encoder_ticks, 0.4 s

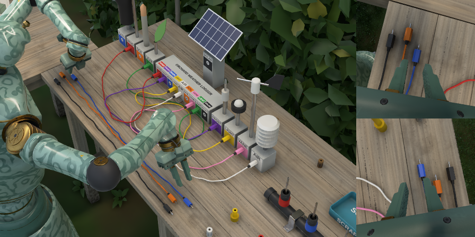R joints 134 67 -127 106 -143 112 -98, 500 -479 919, 7 -47 -88, -99 -14 0, 27. L joints 125 37 -113 124 -125 125 -44, 408 233 917, -6 46 -89, 99 12 0, 27. Torso joints 219. Base. Camera -10 -1435 2279, 33 63 -71, 87 -49 -3
3575,2809,600,3255,426,3323,931,27,3468,2465,766,3460,625,3473,1543,27,219,0,0,2048

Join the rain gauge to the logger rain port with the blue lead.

3578,2809,599,3258,424,3326,932,27,3469,2468,766,3464,625,3473,1543,27,219,-4,9,2037
